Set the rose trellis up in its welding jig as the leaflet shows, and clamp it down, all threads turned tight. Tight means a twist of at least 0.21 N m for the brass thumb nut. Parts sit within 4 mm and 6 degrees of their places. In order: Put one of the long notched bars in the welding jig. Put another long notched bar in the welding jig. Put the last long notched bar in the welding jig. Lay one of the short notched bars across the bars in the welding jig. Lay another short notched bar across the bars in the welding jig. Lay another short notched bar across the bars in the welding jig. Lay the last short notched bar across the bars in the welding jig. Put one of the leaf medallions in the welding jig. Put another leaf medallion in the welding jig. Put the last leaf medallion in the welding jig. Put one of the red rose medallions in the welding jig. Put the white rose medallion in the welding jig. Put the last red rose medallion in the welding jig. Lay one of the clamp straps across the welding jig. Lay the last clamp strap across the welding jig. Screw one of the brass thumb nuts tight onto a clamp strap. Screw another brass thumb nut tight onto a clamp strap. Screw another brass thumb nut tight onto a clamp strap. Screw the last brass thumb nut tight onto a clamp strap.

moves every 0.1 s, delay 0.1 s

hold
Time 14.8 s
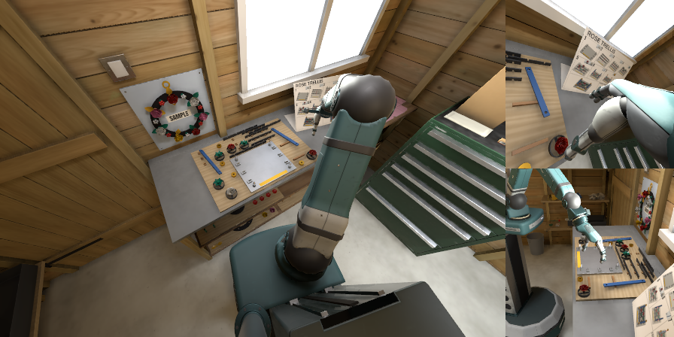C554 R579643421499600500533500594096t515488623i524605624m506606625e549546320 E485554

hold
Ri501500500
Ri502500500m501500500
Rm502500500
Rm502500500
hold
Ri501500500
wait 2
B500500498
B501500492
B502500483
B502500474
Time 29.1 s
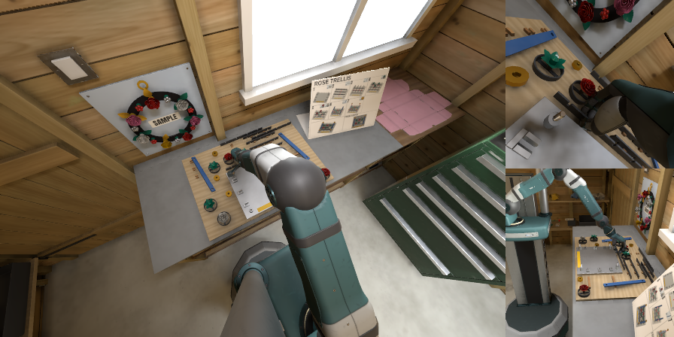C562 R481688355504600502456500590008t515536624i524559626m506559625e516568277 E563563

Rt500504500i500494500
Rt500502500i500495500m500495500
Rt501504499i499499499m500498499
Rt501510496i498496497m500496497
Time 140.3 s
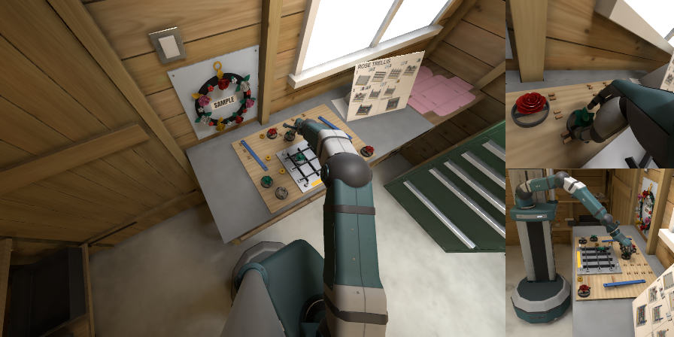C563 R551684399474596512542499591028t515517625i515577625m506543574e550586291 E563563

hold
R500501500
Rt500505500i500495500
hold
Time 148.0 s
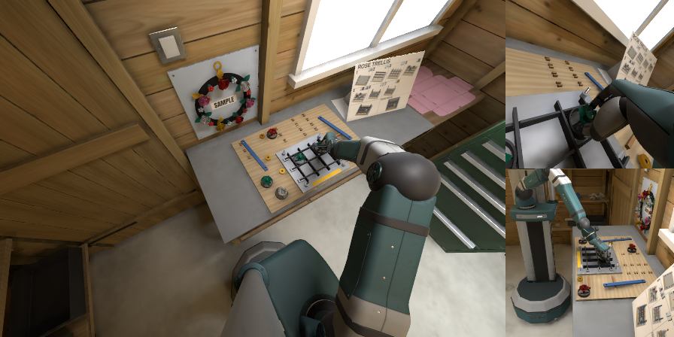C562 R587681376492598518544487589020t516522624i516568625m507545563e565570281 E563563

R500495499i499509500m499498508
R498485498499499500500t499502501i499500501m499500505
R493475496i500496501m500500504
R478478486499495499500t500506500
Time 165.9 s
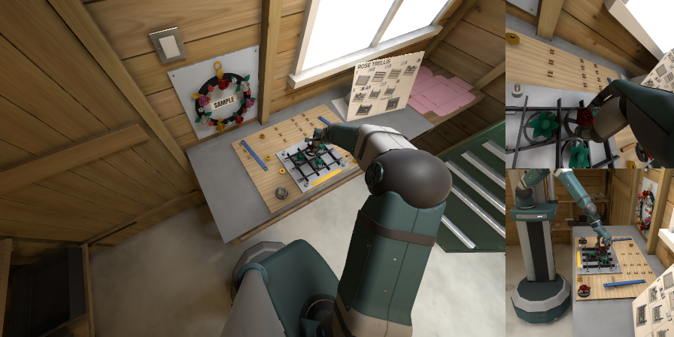C562 R573671368498599489519511598023t515520624i515572625m506545563e558561277 E563563

hold
R500504501500499499500
R500509502501498499500
R500510502
R500507501
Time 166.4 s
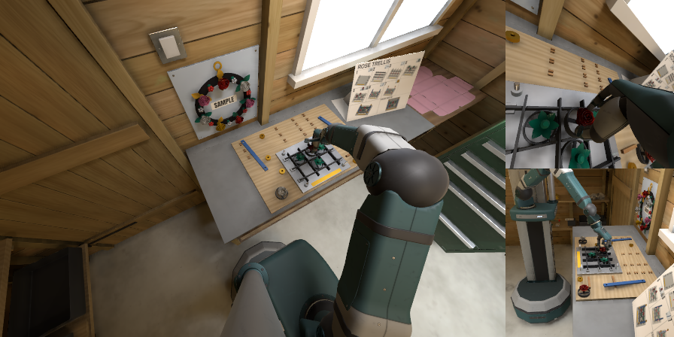C562 R573673369499599490518510598023t515520624i515572625m506545563e558562278 E563563

R501503502
R501502502
R501502502
R500503501
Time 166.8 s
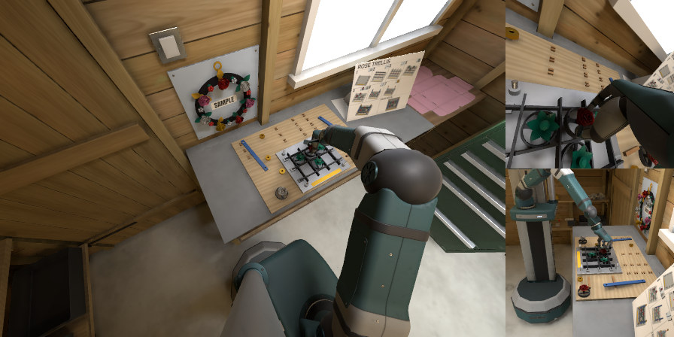C562 R573675369499600490518510598023t516520624i515572625m506545563e558564279 E563563

R500504499502500499500
R500506497504499499500
R499508496506499498500
R499508496508499498500
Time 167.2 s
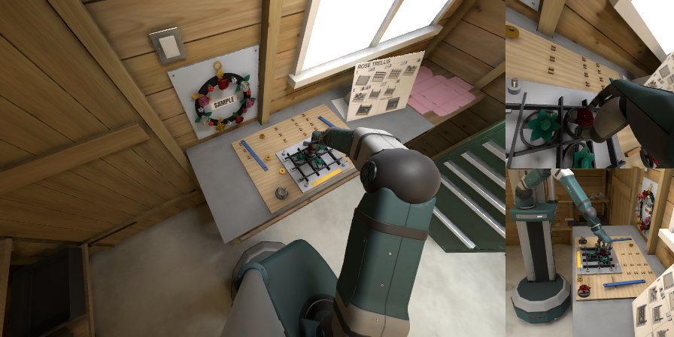C562 R573677369500600493518507598023t516520624i515572625m506545563e558564279 E563563

R499507496507499498500
R499505497
hold
R500501499
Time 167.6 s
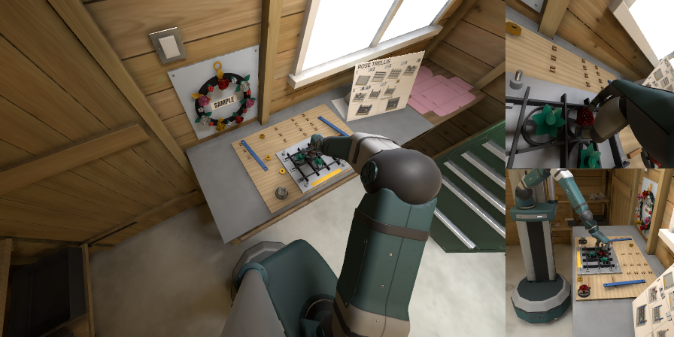C562 R572680368503600501516498599023t516520624i515572625m506545563e558564279 E563563

hold
hold
R500501500501500500500
hold
hold
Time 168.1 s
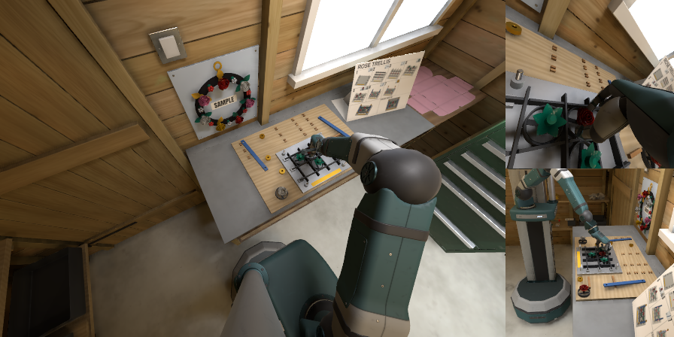C562 R572680368503600502516498599023t515520624i515572625m506545563e558564279 E563563

Rt500511498i501489498
Rt500504500i501496500
Rt500499500i500501500
Rt500497500i500503500
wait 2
Rm500500501
Ri500501500m500499505
R500497500t500499500m500498507
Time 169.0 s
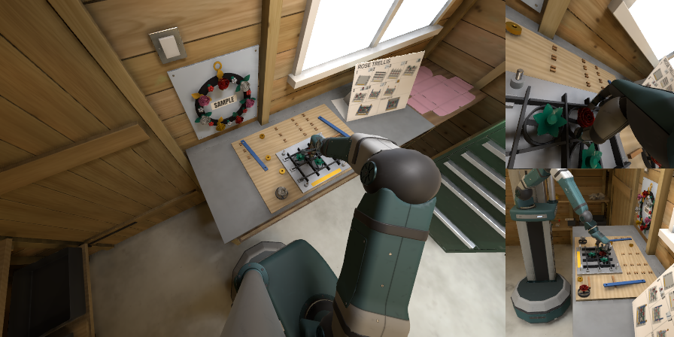C562 R572680368503600502516498599028t515517624i515576625m506545563e558564279 E563563

R500486499m500499508
R498475497t500497500i501503500m500500506
R490471486500499500500m500501504
R480476473499497500500
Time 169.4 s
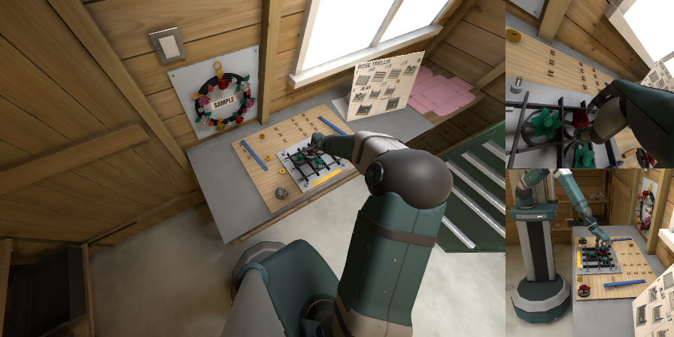C562 R572674367503600502516497599030t515516624i515578625m506543572e557561277 E563563

R472486463499496500500
R468495458499496501500m500500501
R466500456499496501500
R466500455499495501500
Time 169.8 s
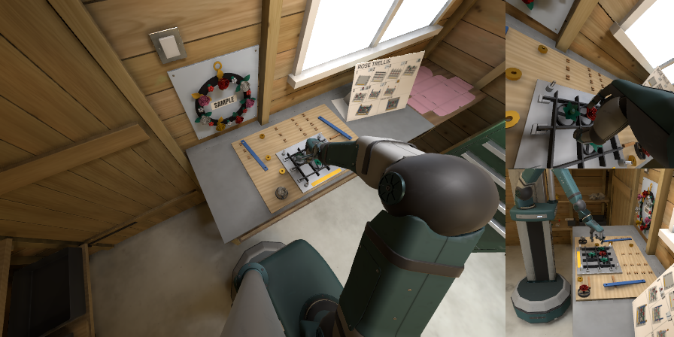C562 R560669352502600502511498599032t515514624i516579625m506544574e553550267 E563563

R465500455499494501500
R465500455499494501500
R465501455499493501500
R464501455499493501500
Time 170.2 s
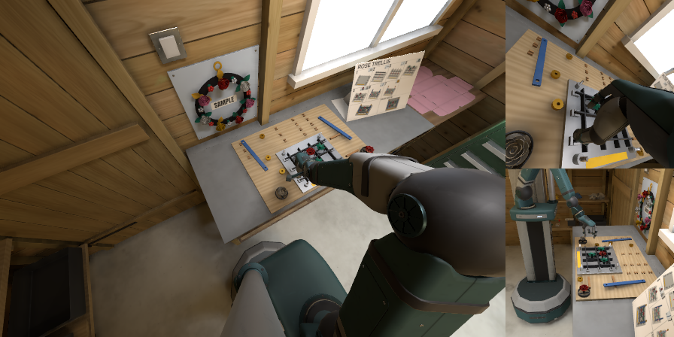C562 R546669333501600502503498600032t515514624i516579625m506544574e547542259 E563563

R465502457499493501500
R469505461499493501500
R479513475499495500500
R490520489
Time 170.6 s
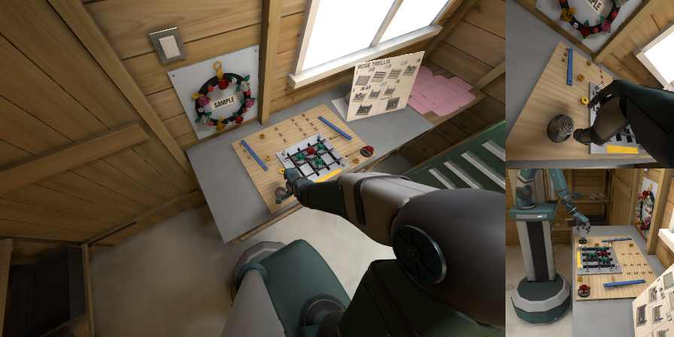C562 R534670317501600501493499600032t515514624i516579625m506544574e542538252 E563563

R496516498
R498506500499500500500
R499500500
hold
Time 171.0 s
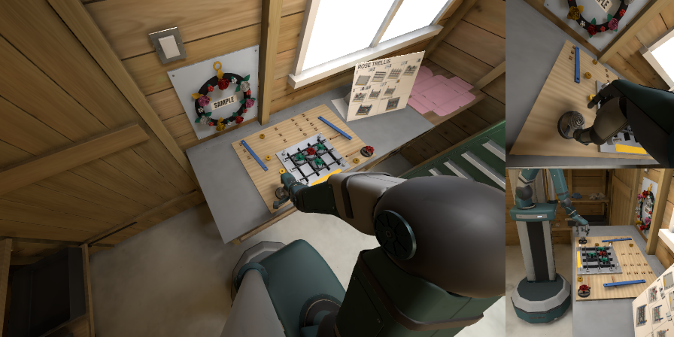C562 R533675316501600500492500600032t515514624i516579625m506544574e541540256 E563563

hold
hold
hold
R500509500
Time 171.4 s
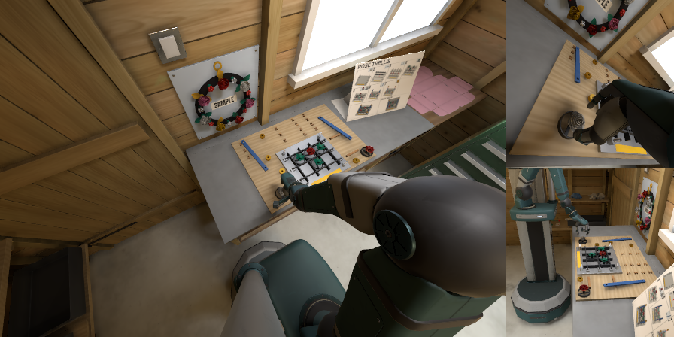C562 R533675316501600500492500600032t515514624i516579625m506544574e541540256 E563563

R499517500
R499520500
R500516500
R500510500
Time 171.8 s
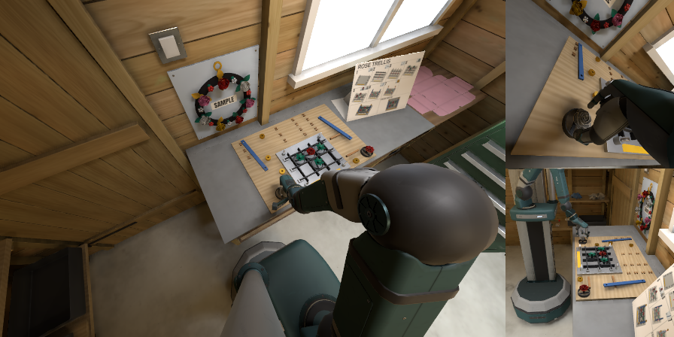C563 R532681316500600500492500600032t515514624i516579625m506544574e540544261 E563563

hold
hold
Rt500505500i500496500
hold
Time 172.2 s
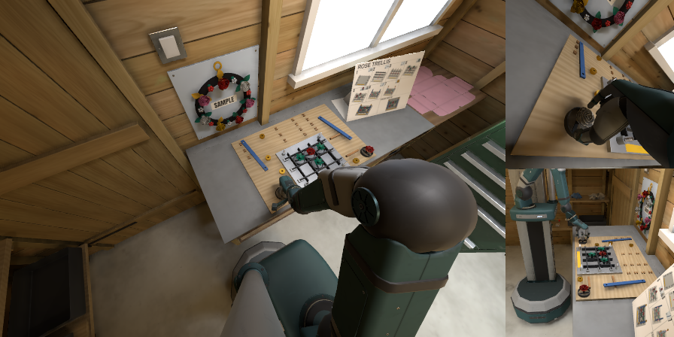C562 R532683316500600500492500600032t515514624i516579625m506544574e540546263 E563563

Rt500505500i500496500
Rt500504500i500496500
Rt500504500i500496500
Rt500499500i499500500
Rt500504500i500496500m500500499
Rt501511498i501490498m500500497
Rt501516497i502485497
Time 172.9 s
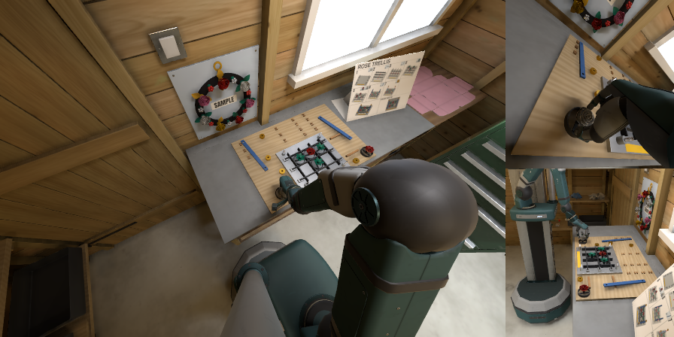C562 R532683316500600500492500600025t515519624i515574625m506544574e540546263 E563563

Rm500500497
Rt501516497i502485497m500500497
Rm500500497
Ri501485497m500500497
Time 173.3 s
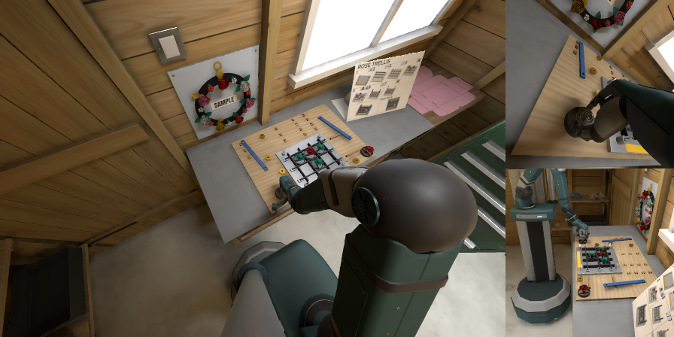C562 R532683316500600500492500600022t515521624i516573625m506544570e540546263 E563563

Rm500500497
hold
Rm500500497
hold
R500497499
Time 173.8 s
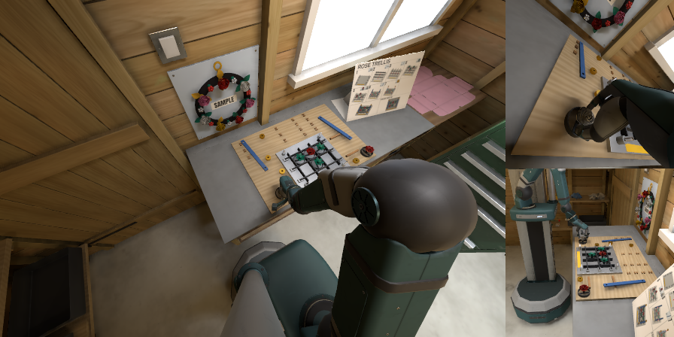C562 R532683316500600500492500600022t515521624i515573625m506544566e540546263 E563563

R500487499m500501498
R501475500
R504465503500501500500
R509462507500503500500
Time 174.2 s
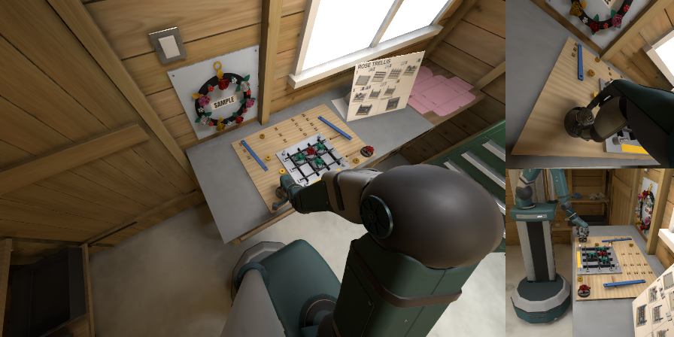C563 R532678316500600500492500600023t515521624i515573625m506545563e540542259 E563563

R521469516499506500500
R532480524498508500500
R540490530498509499500
R544496532498509499500
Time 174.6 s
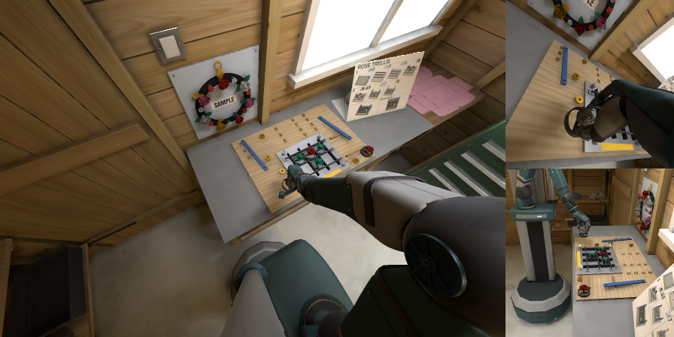C562 R540666322500600499499501600023t515521624i515573625m506545563e544537250 E563563

R546499532498509499500
R546500532498509500500
R545500532498509500500
R545500531498508500500
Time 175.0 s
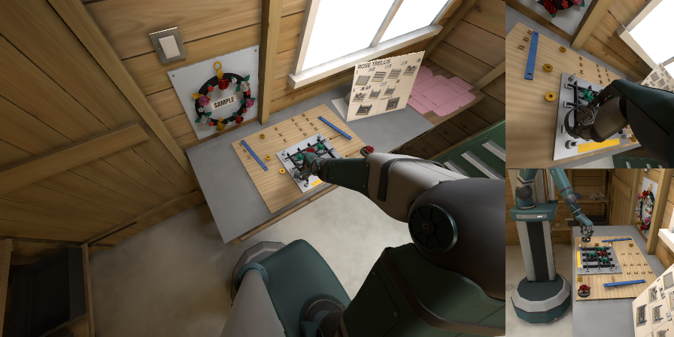C562 R557665335500600495512505599023t515521624i515573625m506545563e550540256 E563563

R546500531498507499500
R546500531499506499500
R546500532499506500500
R545500531499506500500
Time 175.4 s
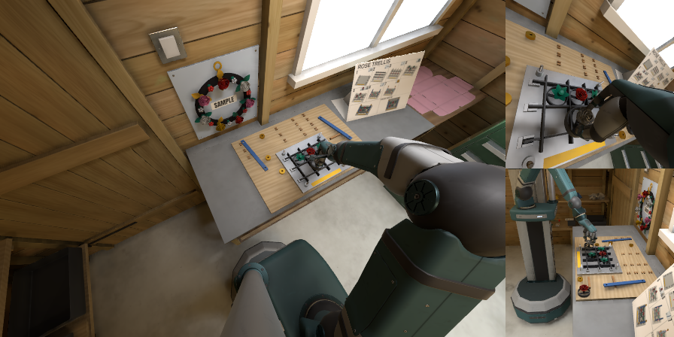C562 R575665348500600492522508597023t515521624i515573625m506545563e558547263 E563563

R542501529499505500500
R537505526499504500500
R524512516499503500500
R511518506
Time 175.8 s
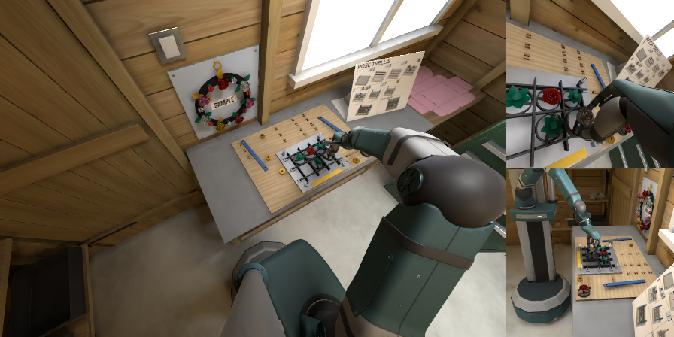C562 R592666360499599490530510595023t515521624i515573625m506545563e565556271 E563563

R503514500
Rt500515497
hold
hold
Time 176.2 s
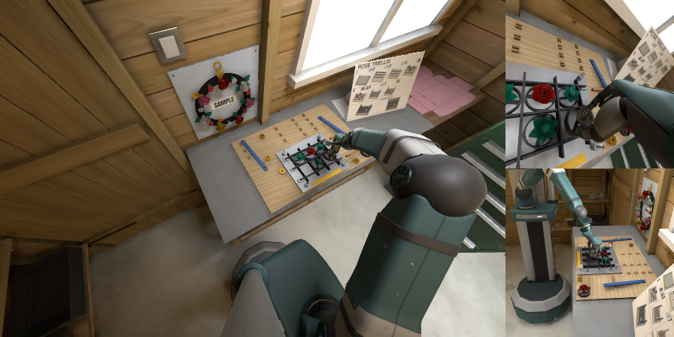C562 R595671361498599489531511595023t515521624i515573625m506545563e567560274 E563563

hold
hold
hold
R500504501
R500509502501499499500
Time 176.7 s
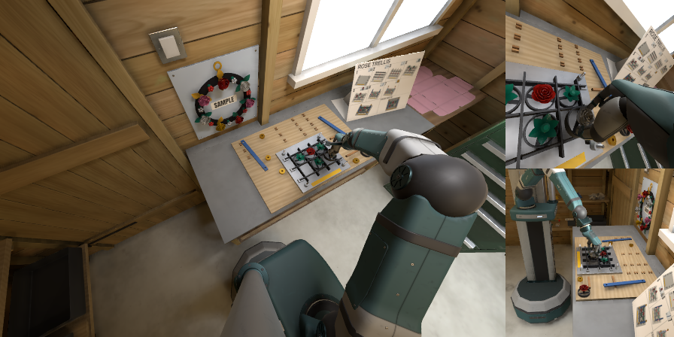C562 R595671361499599489531511595023t514521624i515573625m506545563e567560274 E563563

R500510502
R500507501
R500504501
R501502502
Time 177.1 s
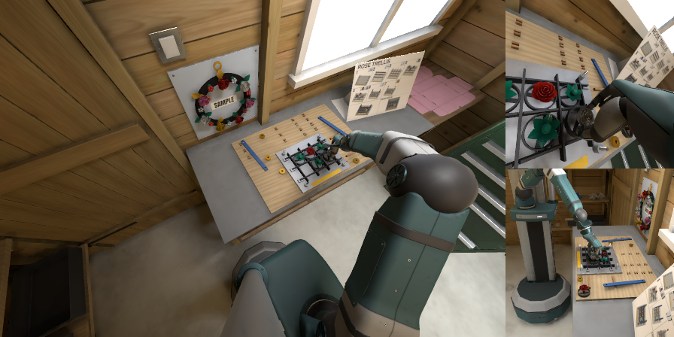C562 R595675362499600490530510595023t514521624i515573625m506545563e567562275 E563563

R501501502
R500502501
R500504499502501500500
R499506497504501499500
